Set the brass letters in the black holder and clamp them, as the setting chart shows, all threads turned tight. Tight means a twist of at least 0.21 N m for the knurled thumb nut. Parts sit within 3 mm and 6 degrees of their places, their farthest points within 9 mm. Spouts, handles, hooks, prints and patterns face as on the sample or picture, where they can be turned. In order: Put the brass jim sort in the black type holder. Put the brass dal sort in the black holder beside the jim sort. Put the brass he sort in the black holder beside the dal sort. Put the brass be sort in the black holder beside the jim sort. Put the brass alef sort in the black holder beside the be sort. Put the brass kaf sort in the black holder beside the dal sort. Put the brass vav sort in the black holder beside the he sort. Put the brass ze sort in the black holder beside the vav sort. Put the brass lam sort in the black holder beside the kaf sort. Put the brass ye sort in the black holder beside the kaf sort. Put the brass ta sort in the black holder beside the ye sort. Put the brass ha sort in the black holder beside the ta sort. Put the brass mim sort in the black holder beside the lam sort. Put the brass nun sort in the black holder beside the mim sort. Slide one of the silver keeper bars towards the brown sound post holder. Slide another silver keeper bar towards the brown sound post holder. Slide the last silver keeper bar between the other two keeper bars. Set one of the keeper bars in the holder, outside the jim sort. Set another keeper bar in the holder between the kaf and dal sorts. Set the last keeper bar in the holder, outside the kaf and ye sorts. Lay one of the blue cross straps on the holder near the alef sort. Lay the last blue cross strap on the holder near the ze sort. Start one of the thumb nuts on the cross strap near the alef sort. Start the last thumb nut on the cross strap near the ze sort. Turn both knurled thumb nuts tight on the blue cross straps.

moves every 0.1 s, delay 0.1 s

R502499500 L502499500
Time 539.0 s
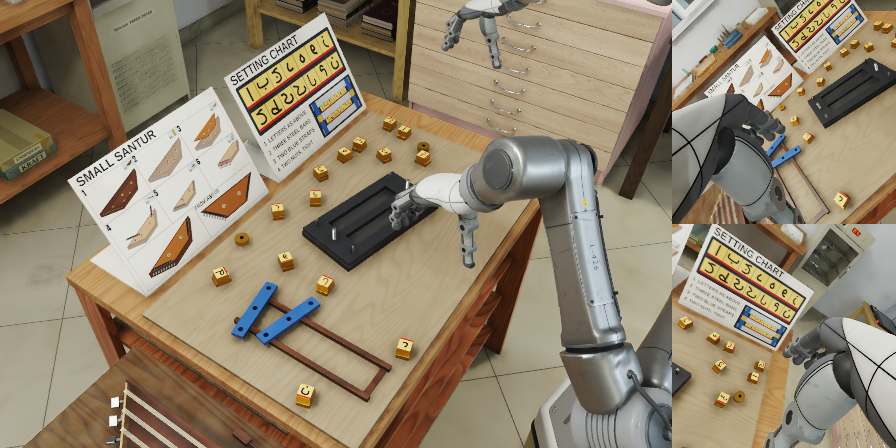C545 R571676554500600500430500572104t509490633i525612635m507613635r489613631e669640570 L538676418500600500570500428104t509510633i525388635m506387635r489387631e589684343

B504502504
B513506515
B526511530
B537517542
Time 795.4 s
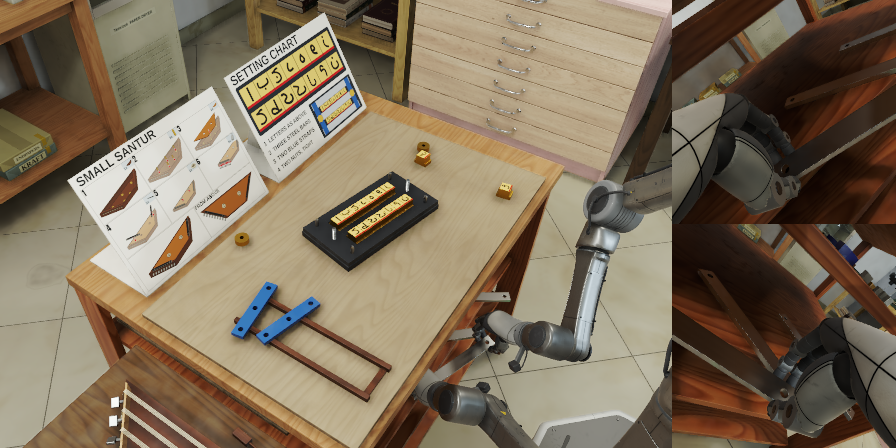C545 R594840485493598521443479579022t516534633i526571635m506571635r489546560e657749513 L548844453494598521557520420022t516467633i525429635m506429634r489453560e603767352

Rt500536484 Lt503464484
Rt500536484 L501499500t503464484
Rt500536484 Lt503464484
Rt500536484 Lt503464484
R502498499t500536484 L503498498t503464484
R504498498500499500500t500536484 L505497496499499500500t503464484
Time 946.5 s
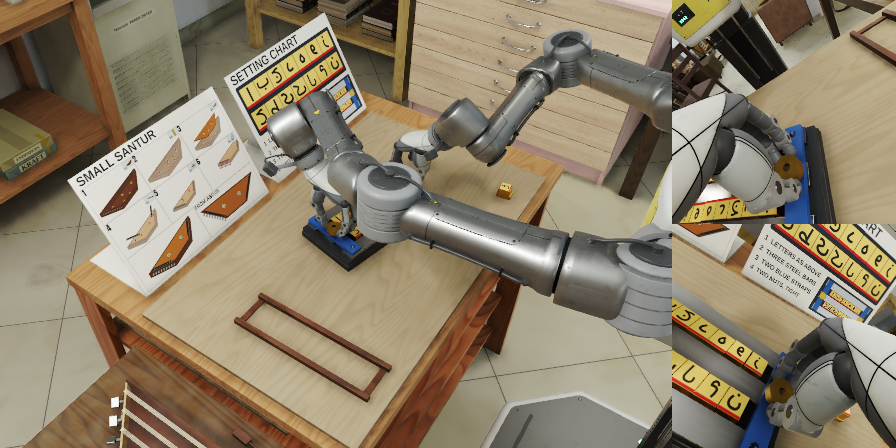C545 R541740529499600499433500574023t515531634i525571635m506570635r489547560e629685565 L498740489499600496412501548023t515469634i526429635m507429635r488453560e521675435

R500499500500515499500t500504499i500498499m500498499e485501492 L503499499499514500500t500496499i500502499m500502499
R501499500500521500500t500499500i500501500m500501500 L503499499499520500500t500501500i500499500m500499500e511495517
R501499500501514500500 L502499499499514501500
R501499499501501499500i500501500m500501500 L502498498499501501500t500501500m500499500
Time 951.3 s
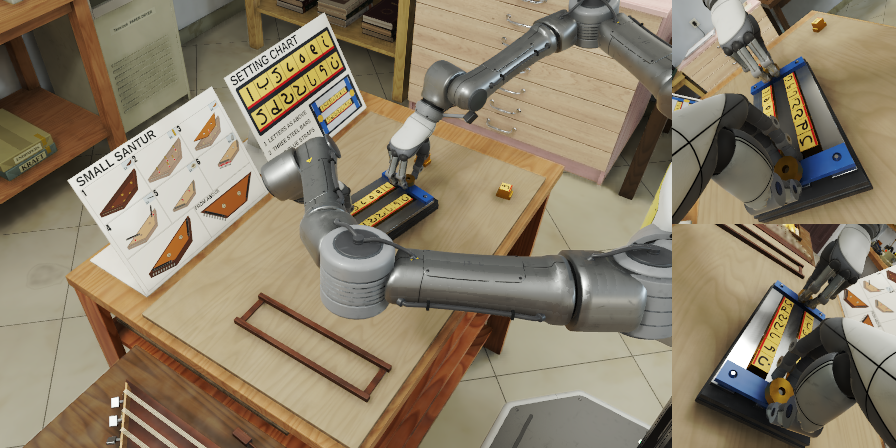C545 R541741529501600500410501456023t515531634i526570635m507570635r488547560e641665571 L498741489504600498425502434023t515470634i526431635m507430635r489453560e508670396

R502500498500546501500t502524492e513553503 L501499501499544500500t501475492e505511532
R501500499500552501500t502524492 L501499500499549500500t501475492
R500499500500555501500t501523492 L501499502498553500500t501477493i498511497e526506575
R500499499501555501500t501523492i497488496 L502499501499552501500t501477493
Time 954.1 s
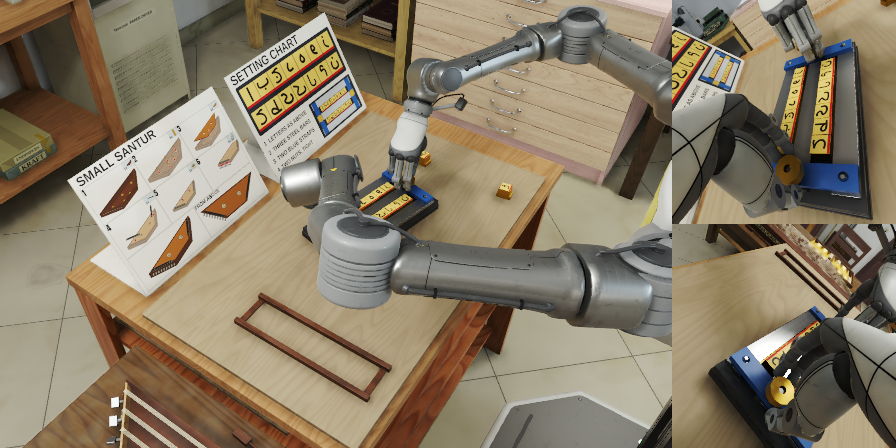C545 R541741529500600500466500406034t514526634i526576635m507575635r489544571e631674568 L498741489505600499487500401035t514475634i526424636m506424635r489457571e508653387

R501498499500473499500 L503498499501476501500e503483500
R501499499500474499500 L504499499501477500500e498511488
R500499498500467500500 L504501498500470500500e493542478
R499499498500456500500i500501500 L502501498500459501500i500502500e494548485
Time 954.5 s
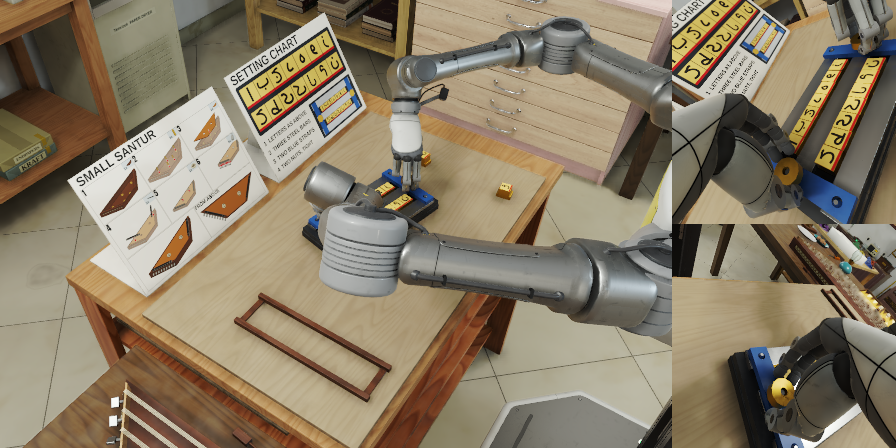C545 R541741529499600500508500400034t514526634i526576635m507575635r489544571e621677562 L499741489505600501526499403035t514475634i526424636m506424635r489457571e508655383

R500499499501454499500t501503500i500497500m500497500 L499499499501457501500t501496500i500505500m500504500
R501500499501462499500t501504500m500496500 L500499500502464501500t501495500i500506500m500505500
R501498500501476500500t501504500i500496500m500496500 L501498501501477501500i500506500m500505500
R502499500501489500500t501504500i500496500m500496500 L502498501500490501500t500501500i500507499m500505500
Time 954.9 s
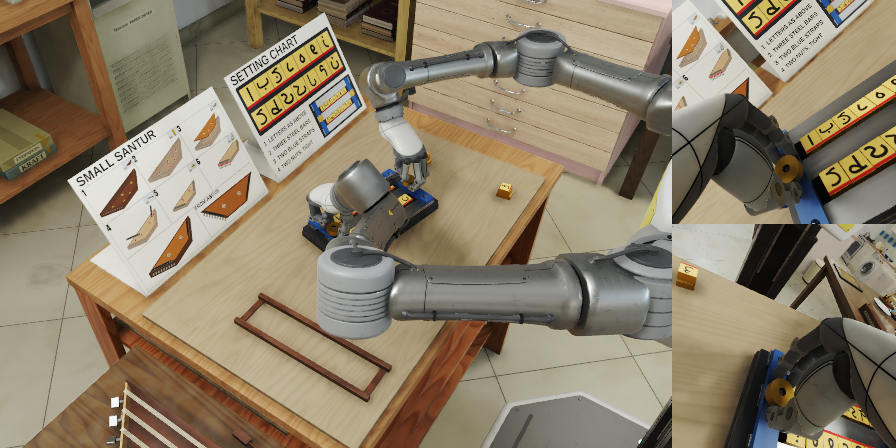C545 R540741529500600500559500419028t515528634i526573635m507572635r489544571e608678553 L498741489503600505570501429027t515472634i526429636m506428635r489457571e507666382

Rt500499500m500501500 L502498500t500495499i500504499m500502499
Ri500496500m500501500 Lt501484496i499507497m500506497r500500498
Rt500506499i499499500m500497499 Lt502475492i498511496m500510495r500500497
Rt501515496i499494498m500492497r500500498 Lt502474492i498513496m500511496r500500497
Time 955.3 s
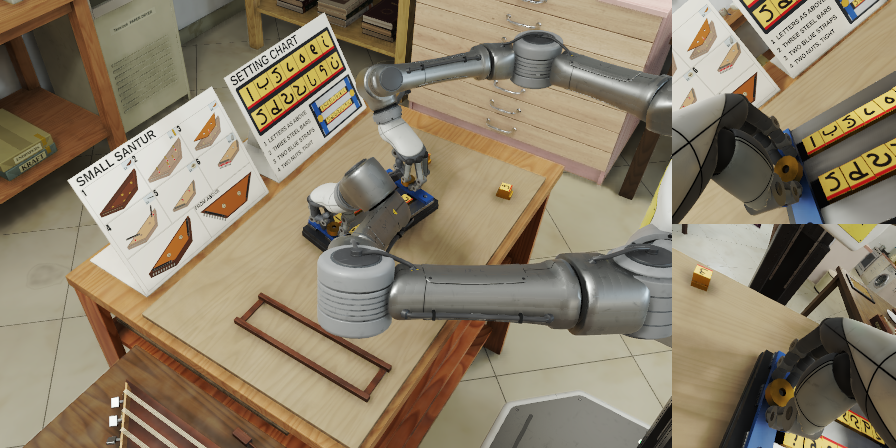C545 R541741529500600500561500421027t515529634i526571635m507572635r489544571e607678552 L498741489503600504572501430024t515470634i526431635m507429635r489457569e507666383

R501499500t501515496r500500497 Lt502476492m500512496r500500497
Rt501516496i499493498m500491497r500500497 Lt502476492r500500497
Rt501517495i499492498r500500497 Lt502476492i497513496r500500497
Rt501516496r500500497 Lt502476492r500499497
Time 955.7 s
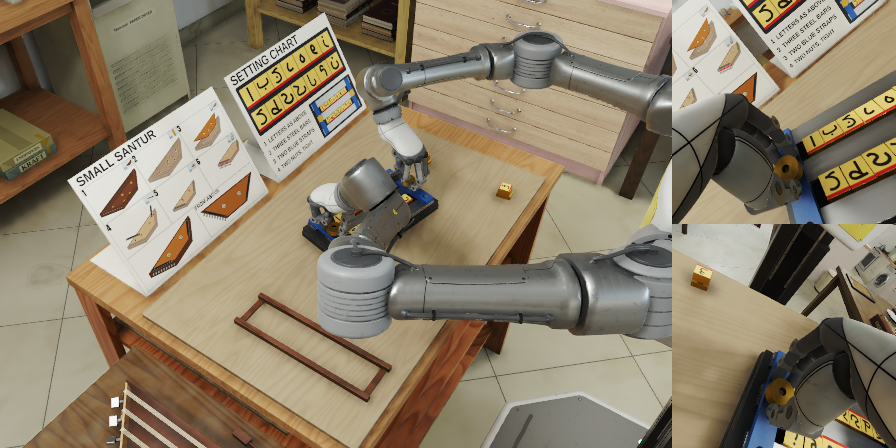C545 R540741529500600500561500421024t515530634i526571635m507571635r489544567e607678552 L498741489503600504572501430023t515470634i526431635m507429635r489457565e507666383

Rt501516496r500500497 L501498500t502476492r500499497
Rt501516496r500501497 Lt502476492r500499497
Rt501516495r500501497 Lt502476492
Rt501516495r500501497 Lt502476492r500499498
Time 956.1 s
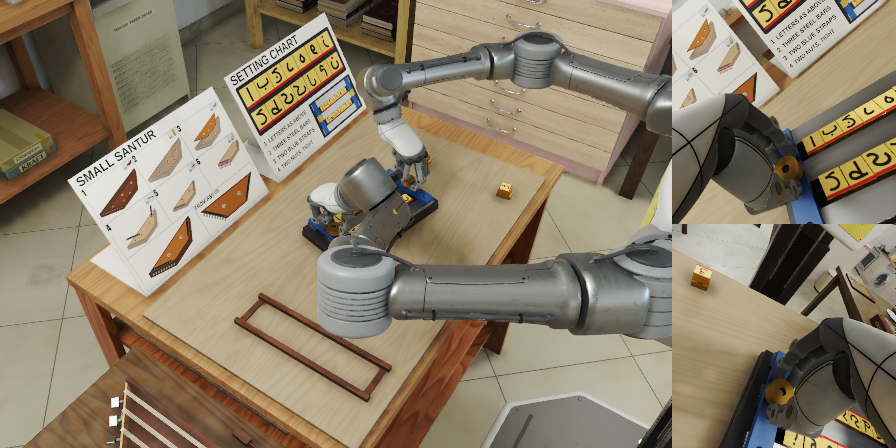C545 R540741529500600500561500421024t515530634i526571635m507571635r489545563e607678552 L498741489503600504572501430024t515470634i526431635m507429635r489455562e507666383

R502499500500503500500t501516495r500501497 L501498500500503500500t502476492
R502499499500514500500t501516496e505498505 L501498500500513500500t502476492r500498499
R502499499500526500500t501516496r500501499 L501498500500525500500t502476492
R502499500500539500500t501516495 L501499500499538500500t502475492
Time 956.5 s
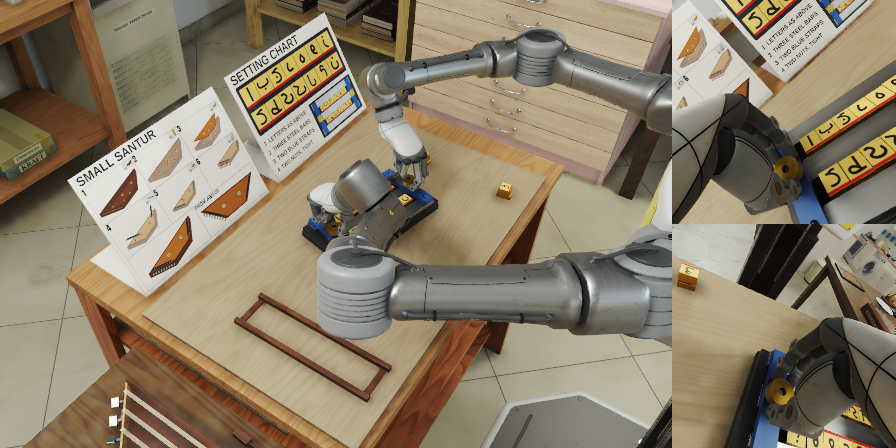C545 R541741529501600501543501410024t515530634i526570635m507571635r489546560e611677555 L498741489504600503557501418024t515470634i526431635m507429635r489454560e507664381

R502499500499547501500t501517495e537500526 L502499500500544500500t502475492e504460512
R502499500499540501500t501519494i498492498m499491497 L501498500501537500500t502476492
R502499500499529501500t501522493i498491497m499489496 L500498500501527500500t502476492m499512495e507462527
R502499500499524501500t501524492i498489497m499488495 L499498500500521501500t502475492
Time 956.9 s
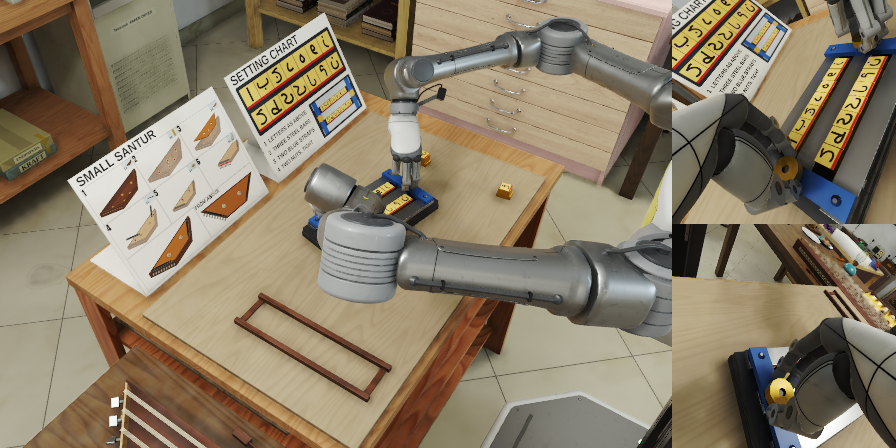C545 R541741529501600500488500401024t515531634i526570635m506571635r489546560e625676565 L498741489505600501506501400024t515470634i526431635m507430635r489453560e509647387

R501499499500523501500t501524492 L500498500500520501500t502475492
R501499499500527500500t501523493 L500498500499526500500t502475492m500510496
R501499500500537500500t501523493e525487511 L500498500499535500500t502475492e494544508
R501500501501544500500t501524492 L501498500500542500500t502475492
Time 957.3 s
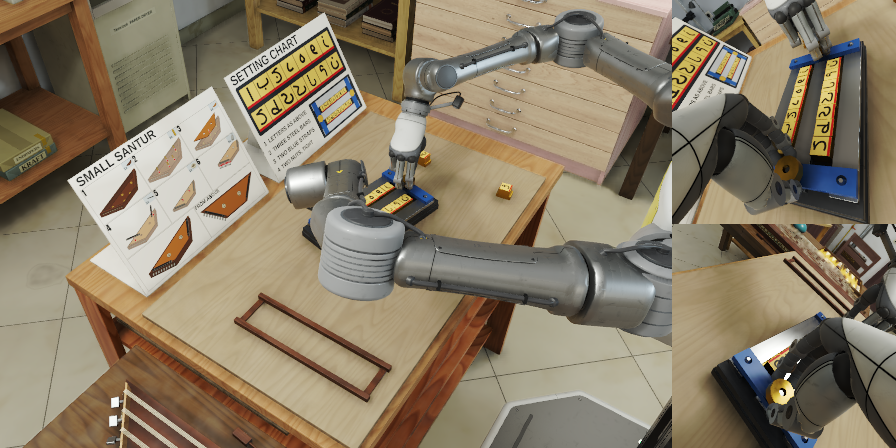C545 R541741529501600500447501415023t515531634i526570635m506571635r489546560e635673569 L498741489504600499467500405023t515470634i526431636m506430635r489453560e508657389

R501499501500544501500t501523492 L501498500500542499500t502475492
R502500499500541501500t501523492 L501498500500539499500t502475492
R502500499500541501500t501523492e516538503 L501498500500540500500t502475492e506519545
R501499499500546501500t500523492 L501498500499544500500t502475492
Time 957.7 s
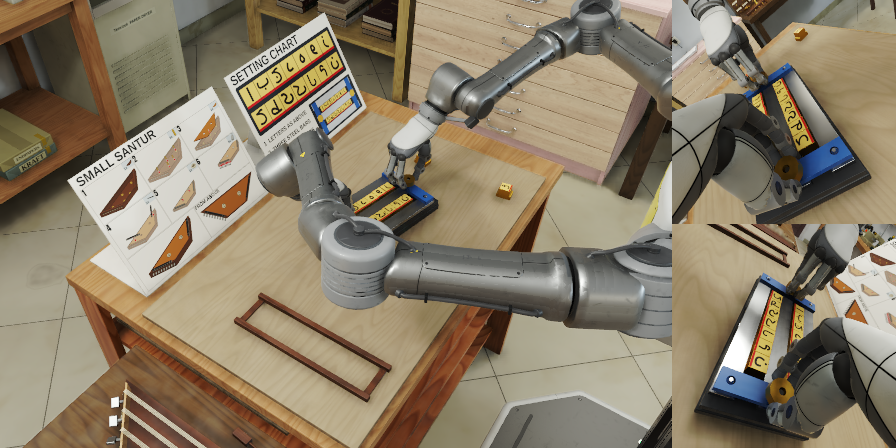C545 R541741529502600500404502472023t515531634i526570635m506571635r489546560e644674572 L498741489503600498415501448023t515470634i526431636m506429635r489453560e508669401

R501499500500551501500t500523492m500489496 L501498501499548500500t502476492
R501500499501554501500t500523492 L501499500499550500500t502476492e524509568
R500499499501555501500t500523492 L502499500499551501500t501476492m500511495
R500500499501554500500t500523492 L502498500498551501500t501476492
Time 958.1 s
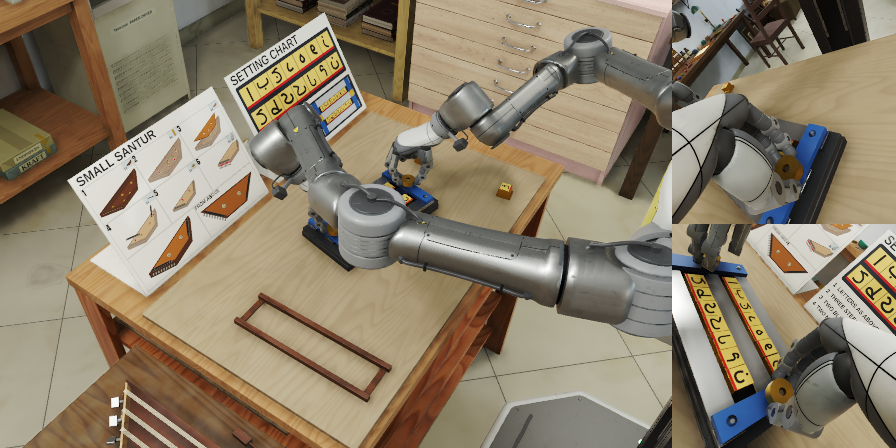C545 R541741529500600499408501540023t515531634i526570635m506571635r489546560e639689569 L498741489501600497401501510023t515469634i526430636m507429635r489453560e516673425

R500499500501546500500t500523492e462512482 L502498500498544501500t501476492
R501499500502525499500t500523492 L502498499498524501500t501476492i498514495
R501499500502508499500t500524492 L502498499t501477492e507510511
R501499500501504499500t500517495i499492497m500492497 L502498499499504501500t501483495i498510497m500509497e506511506
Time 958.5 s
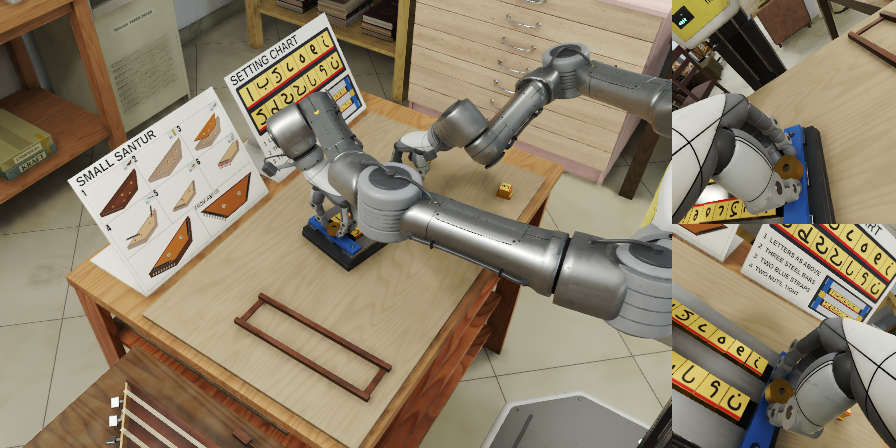C545 R541741528499600500433500574023t515531634i526570635m506570635r489546560e630693564 L498741489500600496412501548023t515469634i527430636m507429635r489453560e522675435

R501499500500514499500t500505499i500498499m500498499 L502498499499513501500t500495499i499503499m500503499e509502512
R501499500500521499500t500499500i500501500m500501500 L503498499499520501500t500501500i499500500m500501500e510492516
R501499500501515500500 L502498499499514501500t500501500i499500500m500500499
R501499500501503500500t500499500i499501500m500501500 L502498499499503501500t500501500i500499500m500500499
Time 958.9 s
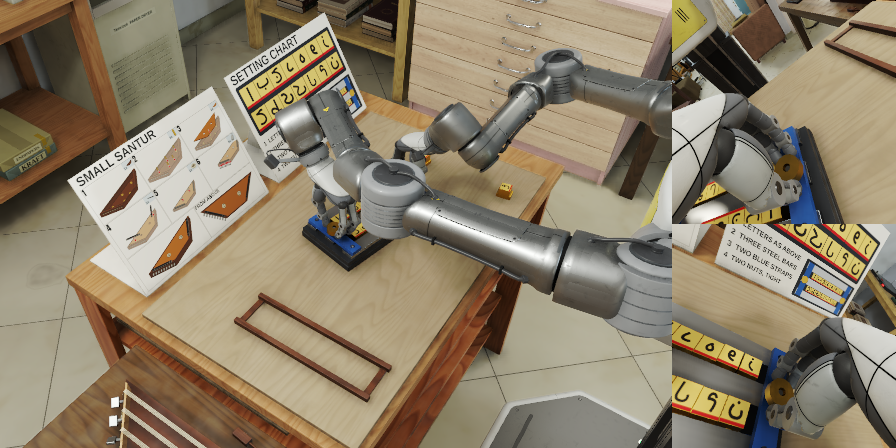C545 R541741529500600500451500587027t515528634i526572635m506572635r489546560e625694561 L498740490498600496424501565027t515471634i526427636m507427635r489453560e523674438

R501499500500487500500m500501500 L502499498499488500500t500501500m500500499e503501503
R501499500500473500500t500498500i500503500m500503500 L502499498499475500500t499503500i500498500m500497500
R501499499500460500500t500497499i500503500e530486518 L501499498500462501500t499504499i499497499
R501499499500450500500 L500499497500454500500i499497499m500498500
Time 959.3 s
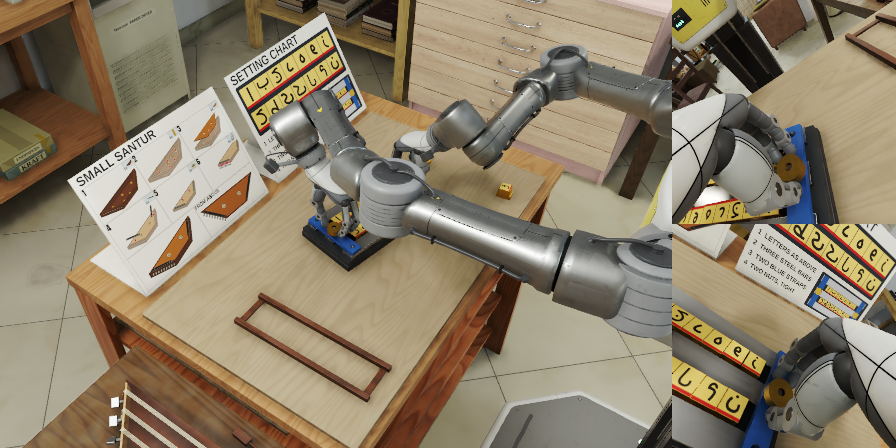C545 R541741529501600500424500565032t515526634i526574635m506574635r489546560e632691566 L498741490499600495407501536032t515473634i526425636m507425635r489453560e521673433

R501499499500446500500t500499500m500501500r500499503 L500499496500450499500t500501500r500501502
R502499499499445501500i500501500m500501500r500499506e528475514 L501499496501449500500i500499500r500501505
R502498499498445501500r500499506 L500499496501448500500r500501506e479494439
R501497499499446501500r500499506 L500499497501450499500r500501506e484490443
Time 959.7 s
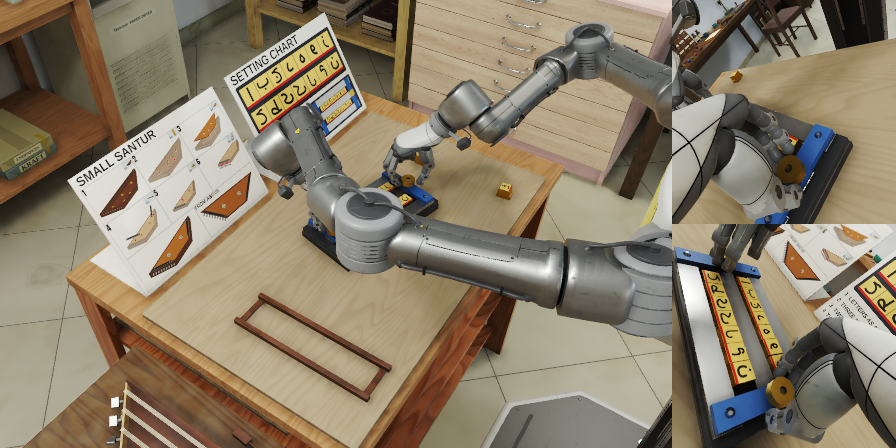C545 R541741529502600501401502489034t514525634i526576635m506575635r489545566e644679572 L498740490502600495408500462034t514474634i526423635m507425635r489454565e511671410

R500497500499451501500m501501500r500498505 L501499497501454499500r500501505
R500498502499457500500 L501500497501459500500i500501500r500502504
R499497501499458500500e479500493 L501498498501460500500r500501503
R500498498499456500500r500500501 L501500498501458500500
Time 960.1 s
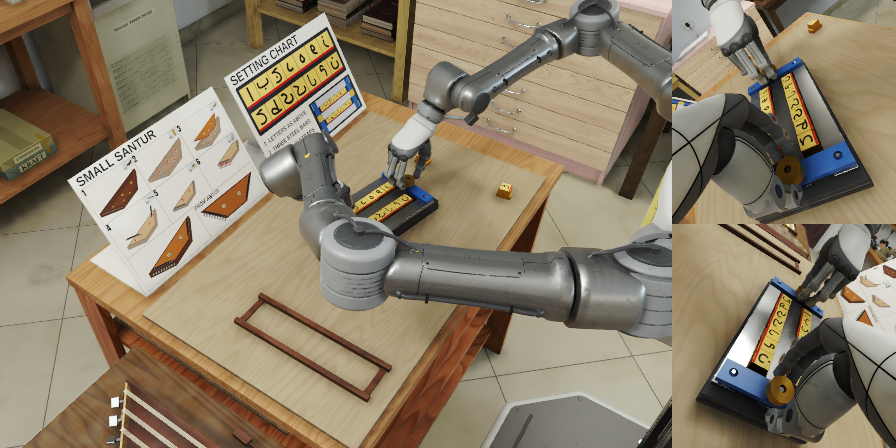C545 R541741530501600502429502429035t514525634i526576635m507576635r489543571e639670571 L498740489504600497449500414034t514474634i526424635m507425635r489456570e507664392

R501498497498456500500 L501500499501459501500r500500501e503462484
R501498498498464500500 L502499499501467501500
R501498498499472500500 L502498499501474501500
R501499499500475500500 L503499498501478500500e503484501
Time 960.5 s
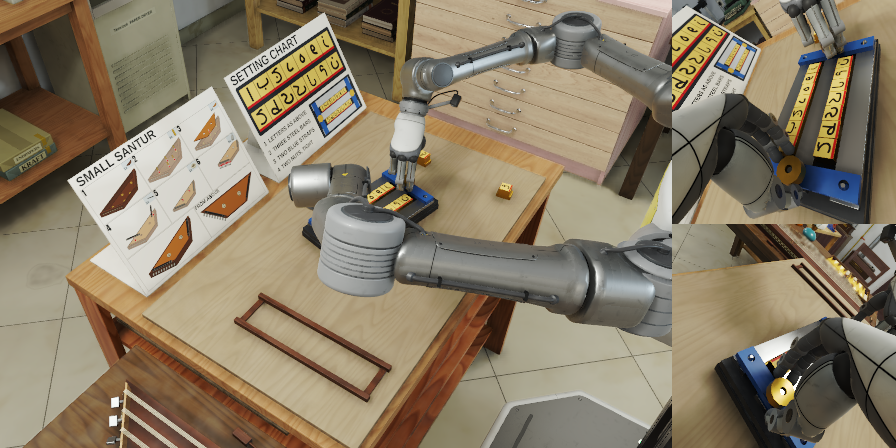C545 R541741529500600500480500402035t514525634i526576635m507576635r489543571e629676566 L498740489504600500502500400034t514474634i526424635m507425635r489456571e509647388

R500499499500475500500 L505500498501479500500e497513488
R500499498500468500500 L504502498500471500500e493541478
R500499498501457500500i500501500 L501501499500459500500t500501500m500499500e494548485
R500499499501455499500t500503500i500497500m500497500e456501469 L499499499501456501500t500497500i500503500m500503500
